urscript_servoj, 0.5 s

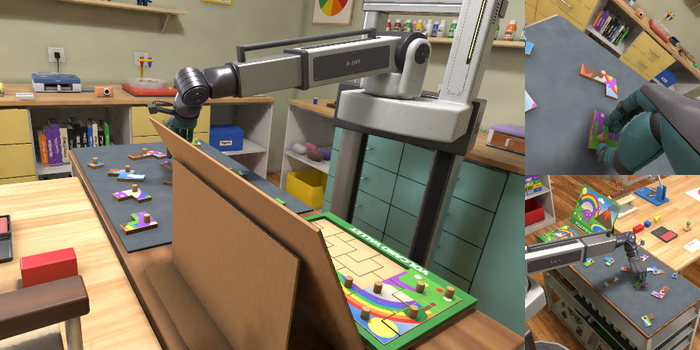R joints 24 79 152 -37 -83 100, 580 -359 46, 1 0 -100, -46 -89 0, 24, tips 15 28 122, 23 67 123, 6 67 123, -8 31 78, -18 32 70. Torso joints 645. Base. Camera 1194 398 360, -76 -56 -34, -62 78 9
servoj([0.4194, 1.3803, 0.152, -0.6495, -1.4478, 1.7437])
rq_move(188)
set_thumb([0.015, 0.028, 0.122])
set_index([0.023, 0.067, 0.123])
set_middle([0.006, 0.067, 0.123])
set_ring([-0.008, 0.031, 0.078])
set_little([-0.018, 0.032, 0.070])
set_torso([0.645])
set_base([0.000, 0.000, 0.0000])

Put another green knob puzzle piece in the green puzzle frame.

servoj([0.4194, 1.3582, 0.155, -0.6508, -1.4300, 1.7574])
set_thumb([0.015, 0.027, 0.122])
set_middle([0.006, 0.068, 0.123])
set_little([-0.018, 0.032, 0.071])
